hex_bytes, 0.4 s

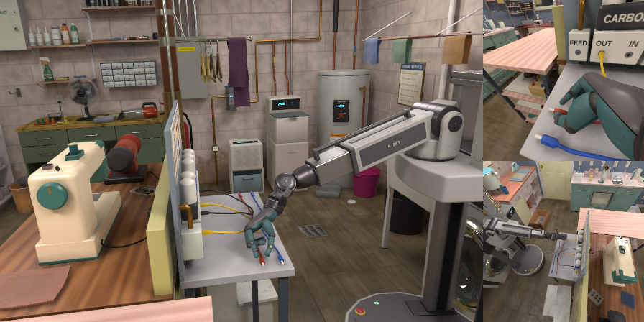R 35 562 903, 11 76 -65, -99 4 -12, 4, tips 16 31 121, 16 63 122, 6 36 86, -9 31 78, -18 32 70. Base. Camera 591, -1 30 96, 100 4 0

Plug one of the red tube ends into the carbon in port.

77C80E873800800800FA17F88388058077C77F780080E7FE80180080F7F67F9806800800800
